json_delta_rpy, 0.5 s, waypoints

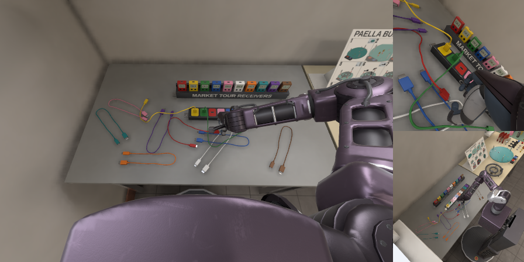R 426 -106 843, -12 -2 -99, 99 11 -12, 16, tips 14 19 90, 14 60 92, 6 36 63, -8 34 56, -18 33 50. Base. Head 0 63. Camera 114 -2 1431, 45 0 -89, 0 -100 0

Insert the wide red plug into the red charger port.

{"arm": {"position": {"x": -2.4, "y": 16.3, "z": -30.4}, "rotation": {"roll": -0.4, "pitch": 3.5, "yaw": 1.2}, "grip": 0.21, "thumb": {"thumb_x": -0.7, "thumb_y": -0.3, "thumb_z": -0.1}, "index": {"index_x": -0.1, "index_y": 0.0, "index_z": -0.1}, "middle": {"middle_x": 0.0, "middle_y": 0.0, "middle_z": 0.1}, "ring": {"ring_x": 0.0, "ring_y": 0.0, "ring_z": 0.1}, "little": {"little_x": 0.2, "little_y": 0.1, "little_z": 0.3}}, "head": {"pan": 0.1, "tilt": -0.1}}
